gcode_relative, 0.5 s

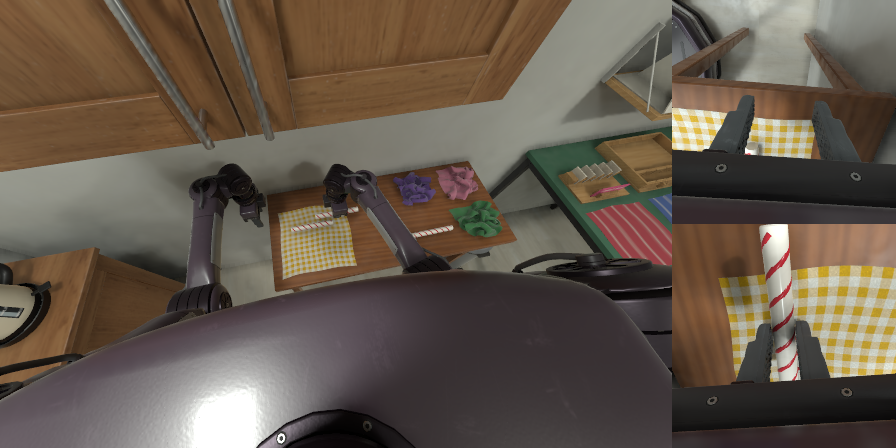R 516 -96 822, 8 0 -100, -100 -1 -8, 20. L 538 175 841, 0 0 -100, 100 0 0, 50. Base. Head -12 63. Camera 118 -12 1529, 44 -9 -89, -20 -98 0

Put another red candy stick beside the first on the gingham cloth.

T1 G91 G1 X-34.5 Y60.8 Z-6.5 A0.3 B2.5 C-0.3 S17.2
T2 G91 G1 X0.1 Y0.3 Z-0.1
